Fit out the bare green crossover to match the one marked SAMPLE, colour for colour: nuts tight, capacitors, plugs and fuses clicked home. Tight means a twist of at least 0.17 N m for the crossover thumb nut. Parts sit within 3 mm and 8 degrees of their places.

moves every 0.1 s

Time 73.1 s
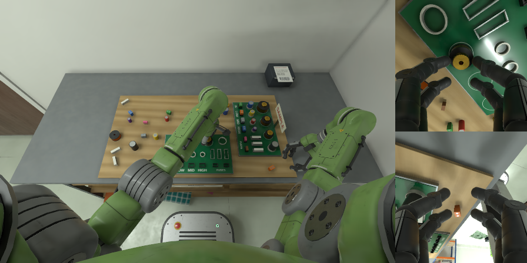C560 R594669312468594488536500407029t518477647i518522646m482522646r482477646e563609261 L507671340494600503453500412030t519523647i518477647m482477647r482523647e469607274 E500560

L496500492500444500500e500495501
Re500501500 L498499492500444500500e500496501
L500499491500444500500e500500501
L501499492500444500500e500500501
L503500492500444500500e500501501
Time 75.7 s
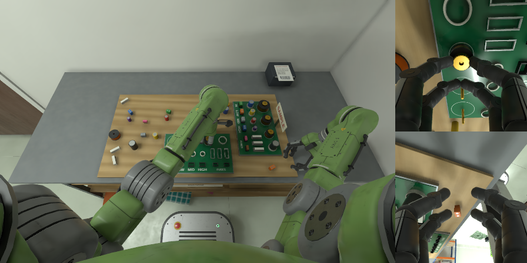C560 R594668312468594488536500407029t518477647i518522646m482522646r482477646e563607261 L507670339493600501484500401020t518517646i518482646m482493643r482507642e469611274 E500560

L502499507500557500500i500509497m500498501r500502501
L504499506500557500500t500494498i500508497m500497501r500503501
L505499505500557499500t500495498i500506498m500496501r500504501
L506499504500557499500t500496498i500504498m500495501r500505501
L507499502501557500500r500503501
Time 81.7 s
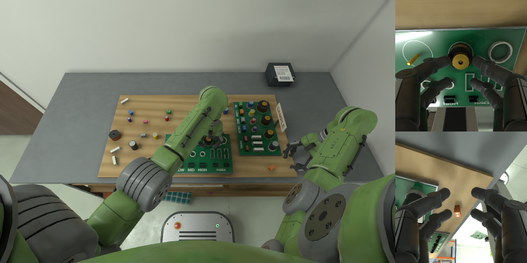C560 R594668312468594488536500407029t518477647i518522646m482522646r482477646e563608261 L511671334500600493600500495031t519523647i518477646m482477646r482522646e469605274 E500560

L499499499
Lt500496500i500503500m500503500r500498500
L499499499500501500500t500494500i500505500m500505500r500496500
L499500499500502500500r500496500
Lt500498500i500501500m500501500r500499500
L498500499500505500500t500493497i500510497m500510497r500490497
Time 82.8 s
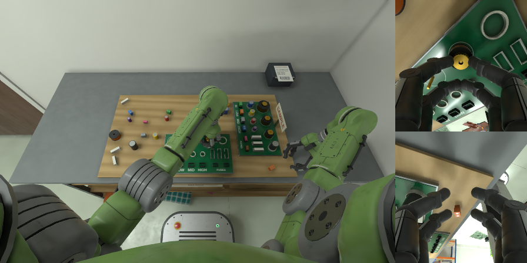C560 R594668312468594488536500407029t518477647i518522646m482522646r482477646e563608261 L508671336495600495566499425018t518516646i518482646m482494642r482506642e469608274 E500560

Re500499500 L496499506501556500500t500491497i500512496m500500501r500500501e501514501
L498499507501556500500t500494498i500509497m500497501r500503501
L499499507500556500500t500495498i500507498m500495501r500505501
L501499507500555500500t500496499i500505499m500494502r500506502
L502500507500555500500t500497499i500504499m500494502r500506502
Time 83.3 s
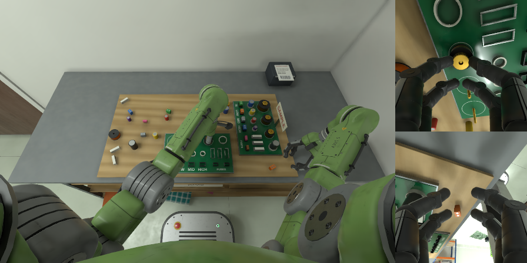C560 R594667312468594488536500407029t518477647i518522646m482522646r482477646e563606261 L507669340493600502467500406020t518517647i518482646m482489644r482511644e469613274 E500560

L504500506500556500500t500497499i500503499
L505500504500556500500t500497499i500502499m500497501r500503501
L506500503500556500500
L507500502500556500500t500495499i500505499m500501500r500499500
L507499501500556500500t500493498i500507499m500504499r500496499
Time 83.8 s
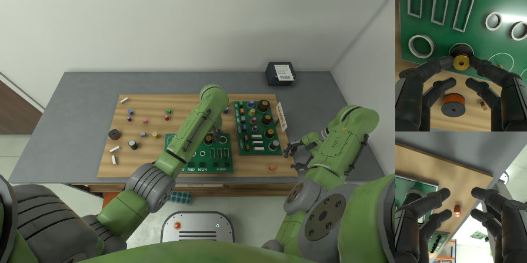C560 R594667312468594488536500407029t518477647i518522646m482522646r482477646e563606261 L511669343498600506401499483020t519518647i518482646m482485646r482515645e470617275 E500560

L507499499500556499500t500492497i500508498m500505498r500495498
L507500497500556499500t500494498i500506498m500503499r500497499
L507500496501556500500t500495498i500504498m500499500r500501500
L506500494501555500500t499496499i500503499m500497501r500503501
L504500493500556500500t499497499i500502500m500496502r500504502
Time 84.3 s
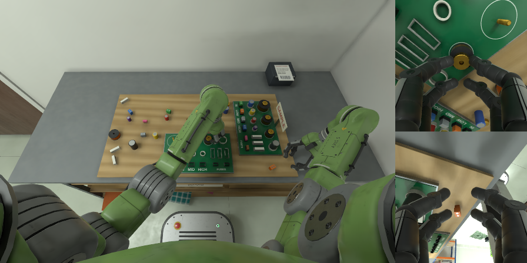C560 R594667312468594488536500407029t518477647i518522646m482522646r482477646e563606261 L515669341505600505437499578020t519518647i518482646m482488645r482512644e470621275 E500560

L503500492500556500500t499498499i500500501m500495502r500506502
L501500491500556500500m500496501
L499500490500556500500
L497501491500555500500t500496499i500503499m500500499r500499500
L496501492500555500500t500493498i500507498m500505498r500494498
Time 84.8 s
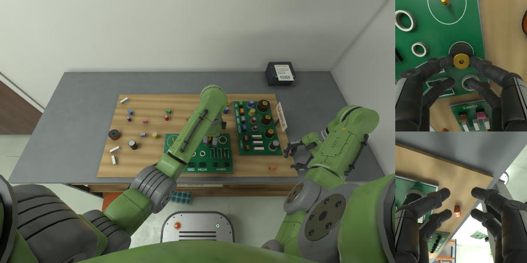C560 R594667312468594488536500407029t518477647i518522646m482522646r482477646e563606261 L515669337506600498537499593021t519518647i518481647m482483646r482518646e470623275 E500560

L494501492499556500500t500491497i500510496m500509497r500491497
L493500493499556500500
L493500495500552500500t500493497i500508497m500503499r500497499
L495500497500532500500t500495498i500506498m500498501r500502501
L497500498500511500500t500496499i499505499m500495502r500504502
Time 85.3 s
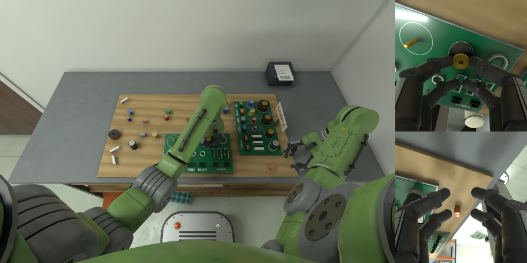C560 R594667312468594488536500407029t518477647i518522646m482522646r482477646e563606261 L513669334502600493596500527020t519517646i518482646m482491644r482510644e470625275 E500560

Lt500497499i499504499m500495502r500505502
hold
Lt500498499i500502499
L499499499t500499500i500501500m500501500r500499500
L500498499500495499500t500501500i500499500
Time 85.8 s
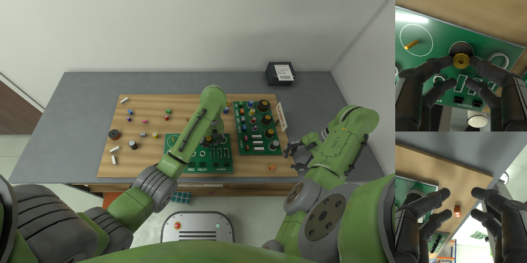C560 R594667312468594488536500407029t518477647i518522646m482522646r482477646e563606261 L512669334502600493596500527022t519518647i518481646m482486645r482514646e470625275 E500560

L502498501500475499500t500501500i500499500m500500499r500500499
L505499503500455500500t500502500i500498500m500498500r500501500
L505499504500446500500t500502500i500497500m500497500r500503500
L504499505500445500500t500504500i500496500m500496500r500504500
L503499506500444500500i500498500r500504500
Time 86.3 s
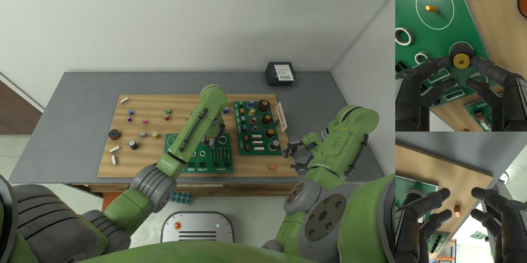C560 R594667312468594488536500407029t518477647i518522646m482522646r482477646e563606261 L515669337506600497541500591029t519522647i518477646m482484645r482516645e470622275 E500560

L502499506500444500500m500495501r500505501
L500499507501444500500m500495501r500505501
L498499507501444500500m500495501r500504501
L496500506500444500500
L495499506500445500500r500502500
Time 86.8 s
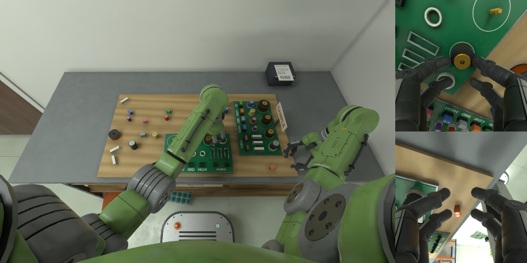C560 R594667312468594488536500407029t518477647i518522646m482522646r482477646e563606261 L515669341505600504439500580031t519523647i518477646m482478646r482522646e469619275 E500560

L493499505500444500500
L492499503500444500500r500501500
L492500501501445500500
L492499500501444500500
L491499498500444500500
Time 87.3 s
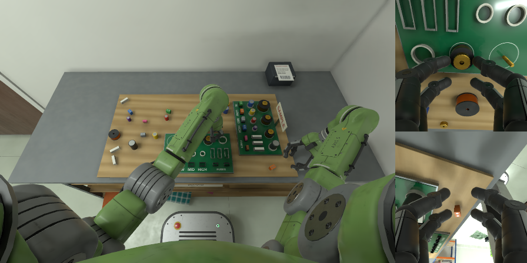C560 R594667312468594488536500407029t518477647i518522646m482522646r482477646e563606261 L511669343499600507401499486031t519523647i518477646m482478646r482523646e469615274 E500560

L491500497500444500500
L493500496500445500500
L493499494500445500500
L494499493500444500500
L496499492500444500500
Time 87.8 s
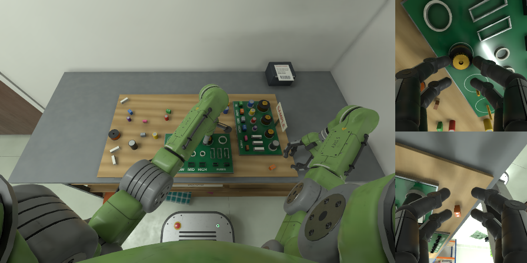C560 R594667312468594488536500407029t518477647i518522646m482522646r482477646e563606261 L507669340493600502464499407031t519523647i518477646m482478646r482523646e469609274 E500560

L498499492500444500500
L499500491500444500500
L500499491500444500500
L502499492500444500500
L504499493500444500500
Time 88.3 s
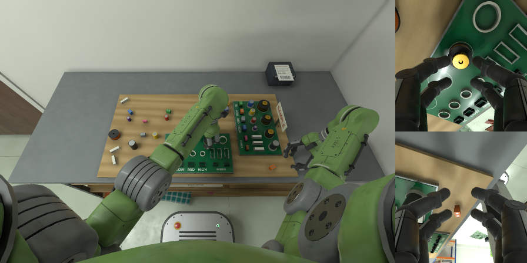C560 R594667312468594488536500407029t518477647i518522646m482522646r482477646e563606261 L508669336495600495564500423031t519523647i518477646m482478646r482523646e469602274 E500560

L505499494500444500500
L506499495500444500500
L506499497500449500500
L504500498500468500500
L501500499501489500500
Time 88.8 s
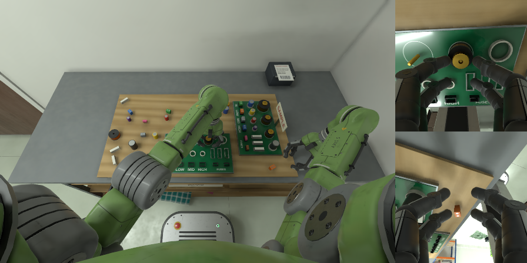C560 R594667312468594488536500407029t518477647i518522646m482522646r482477646e563606261 L511669334500600493600500494031t519523647i518477646m482478646r482523646e469597274 E500560

hold
L499499499500500500500
hold
hold
L499500499500501500500t499496499i500502500m500502500r500498500
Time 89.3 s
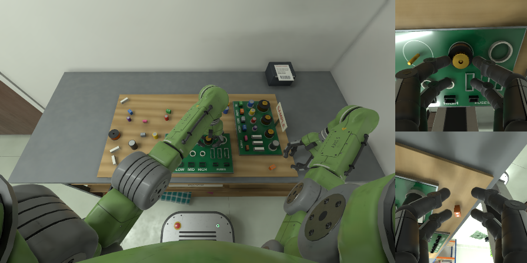C560 R594667312468594488536500407029t518477647i518522646m482522646r482477646e563606261 L511669334500600493600500495030t519523647i518477646m482478646r482523646e469597274 E500560

Lt499494499i500505500m500504500r500496500e499504500
L498500499500502500500
L498500499500506500500t500497500i500504500m500504500r500496500
L496499500500524499500t500492497i500512496m500511496r500489496
L493500501500544499500t500480491i500528486m500527487r500473487
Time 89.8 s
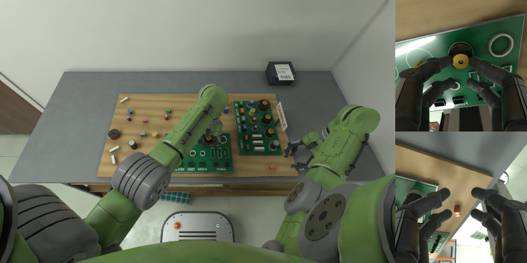C560 R594666312468594488536500407029t518477647i518522646m482522646r482477646e563606261 L510669334498600493595499468019t518517646i518482646m482487644r482513644e469598274 E500560

L492500503500554500500t500473486i500539477m500535479r500464479
L493499504500555500500t500478489i500533482m500522488r500477487
L495499505500555500500t500479491i500531485m500516492r500483492
L496499506501556500500t500482492i500527488m500513494r500487494
L498499507501556500500t500484494i500524490m500510496r500490496
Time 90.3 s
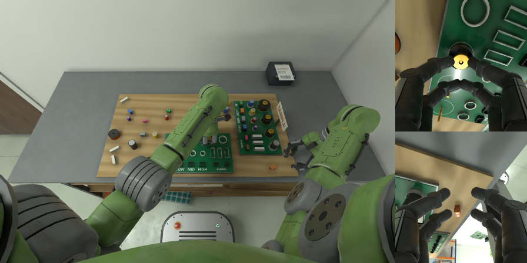C560 R594666312468594488536500407029t518477647i518522646m482522646r482477646e563606261 L507669338493600498520500402017t518516645i518483646m482494641r482505641e469603274 E500560

L499499507500555500500t500486495i500521492m500508497r500492497
L501499507500555500500t500488495i500518493m500505498r500495498
L502499506500555500500t500490497i500515495m500502500r500498500
L504499505500556500500t500493498i500511497m500498501r500502501
L505500505500556499500t500495499i500508498m500496502r500504502
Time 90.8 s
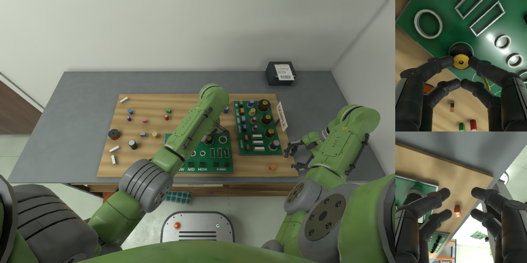C560 R594666312468594488536500407029t518477647i518522646m482522646r482477646e563606261 L508669342495600505425499434019t518517647i518483646m482493643r482507643e469608274 E500560

L506500503500555499500t500496499i500506498m500495502r500506502
L507500501500555500500t500497499i500504499m500494502r500506502
L507500500500555500500i500503499m500494502r500505502
L507500498500555500500t500498499i500502499r500504501
L507500497501556500500i500501499m500497501r500503501
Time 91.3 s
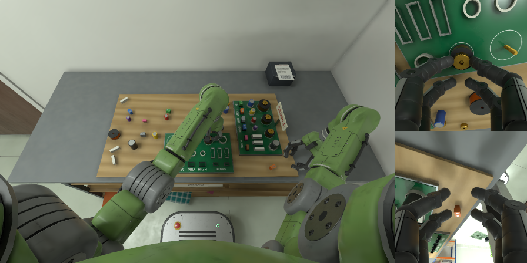C560 R594666312468594488536500407029t518477647i518522646m482522646r482477646e563606261 L513669342502600506405500533020t518518647i518482646m482485646r482514646e469612274 E500560

L506500496500556500500r500503500
L505500494500555500500t500495498i500505499m500502499r500498499
L504500493500555499500t500491497i500510497m500507497r500492497
L503500492500555499500t500488495i500515494m500512495r500487495
L502500492500555500500t500487495i500515494m500511495
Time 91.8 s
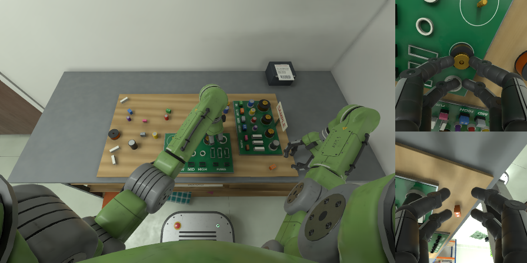C560 R594666312468594488536500407029t518477647i518522646m482522646r482477646e563606261 L515669339507600501482500598019t518517646i518483646m482492642r482507642e469616274 E500560

L500500491500555500500t500493498i500507498m500500501r500501501
L498500491500555500500t500494498m500497502
L496500492500555500500t500494498
L495500492500556500500t500497499i500502500m500493502r500507502
L494500493500555499500t500499500i501500500m500492502r500508502
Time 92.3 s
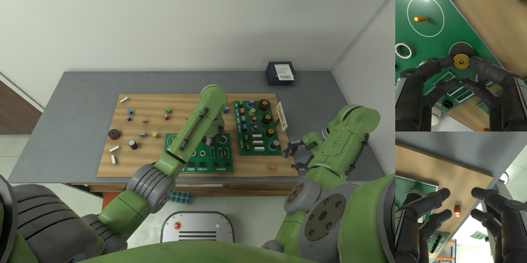C560 R594666312468594488536500407029t518477647i518522646m482522646r482477646e563606261 L514669335504600495576500565020t519518646i518482646m482488645r482512645e469618275 E500560

L493500495500551499500t500498500i500501500m500494502r500506502
L495500497500532500500t499495498i501506498m500501499r500499499
L498500499500511500500t499491496i501512496m500508497r500492497
L499500499t500490496i501513496m500510496r500490496
L499500499500500500500t500490496i501515495m500509497r500491497
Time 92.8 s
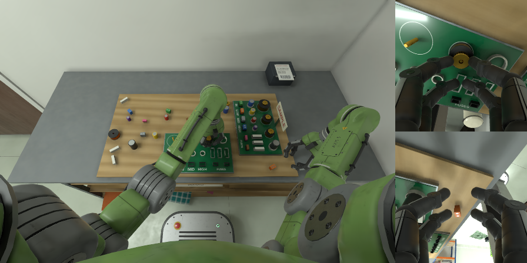C560 R594666312468594488536500407029t518477647i518522646m482522646r482477646e563606261 L513669334502600494595500531019t518517646i518482646m482492643r482508643e469620275 E500560

Lt500492497i501512496m500504498r500496498
L499499499500499500500t500497499i500504499m500498501r500502501
L500498499500495500500t500501500i500499500m500496501r500504501
L502498501500475500500t500501500i500498500m500495501r500505501
L504498503500454499500t500502500i500498500m500495501r500505501
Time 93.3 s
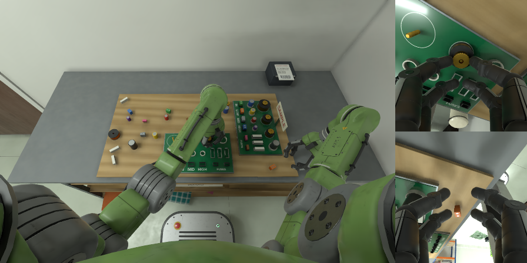C560 R594666312468594488536500407029t518477647i518522646m482522646r482477646e563606261 L514668335504600494584500555023t519519646i518480646m482489643r482511643e469619275 E500560

L504499504500446500500t500502500i500497500m500495501r500505501
L504500505500444500500t500503500i500497500m500496501r500504501
L503500506500444500500t500502499i500498500r500503500
L501499507500444500500t500501500m500496501r500504501
L499499507501443500500t500501500m500495501r500505501
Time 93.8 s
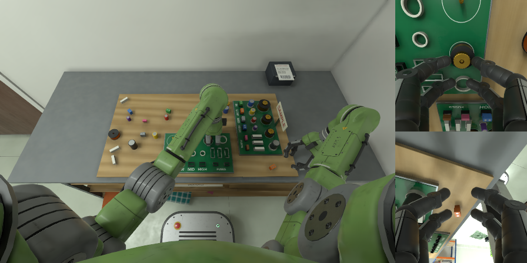C560 R594666312468594488536500407029t518477647i518522646m482522646r482477646e563606261 L516668339507600500493500600029t519522646i518478646m482484644r482516644e469615275 E500560

L497499507501443500500m500494502r500506502
L496499506500444500500
L495499506500444500500m500496501r500504501
L493499504501444500500
L492499503501444500500
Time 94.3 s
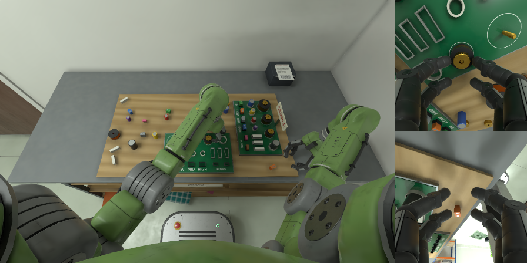C560 R594666312468594488536500407029t518477647i518522646m482522646r482477646e563606261 L513668342502600507409499541029t519523646i518478646m482478646r482522646e469611274 E500560

L492500501500444500500
L491500499500443500500
L491499498500443500500e500495500
L492499497500444500500
L493499495500444500500
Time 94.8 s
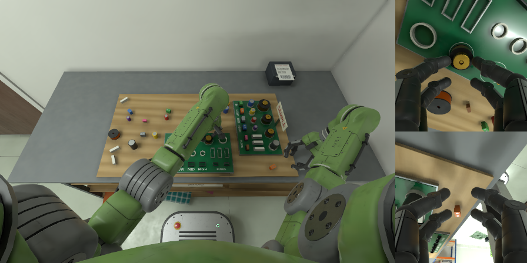C560 R594666312468594488536500407029t518477647i518522646m482522646r482477646e563606261 L509668342495600505420499440029t519523646i518478646m482477646r482523646e469608274 E500560

L493499493501444500500
L495499492501443500500e500493500
L497499492500443500500e500497501
L498500491500444500500e500500502
L499500491500444500500e500500501
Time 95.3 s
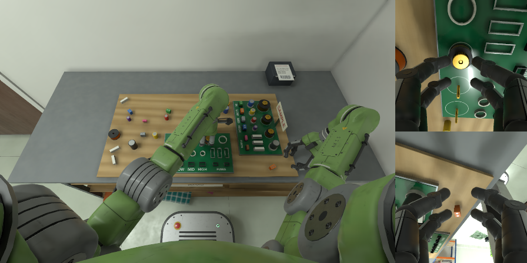C560 R594667312468594488536500407029t518477647i518522646m482522646r482477646e563606261 L507669338493600499515500401029t519523646i518478646m482477646r482523646e469605274 E500560

L501500492500444499500e500500501
L503500492500444499500e500501501
L504499493500443500500e501501501
L506499494500443500500e501498501
L507499496500444500500e501499501
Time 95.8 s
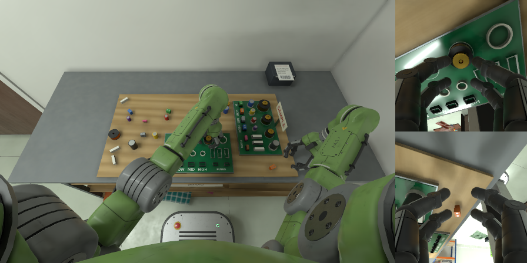C560 R594667312468594488536500407029t518477647i518522646m482522646r482477646e563606261 L510669334498600493594500466029t519523646i518478646m482477646r482523646e469605274 E500560

L506500497500448500500
L503500499500467500500
hold
L499499499
hold
Lt500498500i500502500m500502500r500498500
Lt500496500i500504500m500504500r500496500
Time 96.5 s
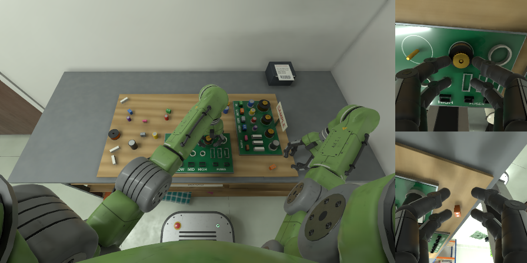C560 R594667312468594488536500407029t518477647i518522646m482522646r482477646e563606261 L511669334500600493600500505029t519522646i518478646m482477646r482523646e469604274 E500560

L499500499500501500500t500496500i500504500
L499500499500502500500t500496500i500504500m500504500r500496500
L499500499500502500500t500501500i500499500m500504500r500496500
L499500499500502500500t500501500m500504500r500496500
L499500499500502500500m500504500r500496500
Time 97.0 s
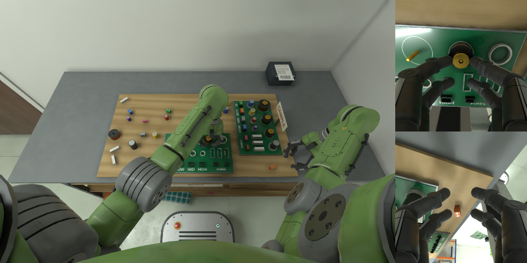C560 R594667312468594488536500407029t518477647i518522646m482522646r482477646e563606261 L511669334500600493600500502025t519520646i518479647m482483646r482517646e469604274 E500560

L499499499500502500500m500504500r500496500
L499499499500502499500m500504500r500496500
L499499499500502499500m500504500r500496500
L499499499500502500500m500504500r500496500
L499499499m500504500r500496500
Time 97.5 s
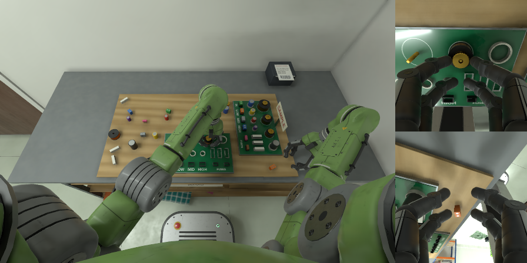C560 R594667312468594488536500407029t518477647i518522646m482522646r482477646e563606261 L511669334500600493600500498025t519520646i518479647m482489646r482511646e469604274 E500560

L499500499500502500500m500504500r500496500
Lm500504500r500496500
L499499499501502500500m500504500r500496500
Lt500498499i500503499m500502499r500498499
Lt500493498i500510497m500508496r500492496
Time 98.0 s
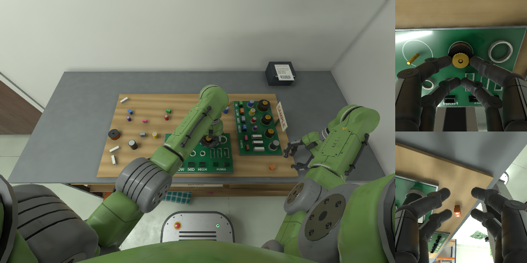C560 R594667312468594488536500407029t518477647i518522646m482522646r482477646e563606261 L511669334500600493600500495025t519519646i518479647m482493647r482507647e469604274 E500560

Lt500489497i500516495m500514493r500486493
Lt500489496i500517494m500515492r500485492
Lt500487495i500521492m500519490r500481490
L499500499500501500500t500478489i500534482m500531479r500469479
L499501499500502500500t500471483i500542473m500539469r500461469
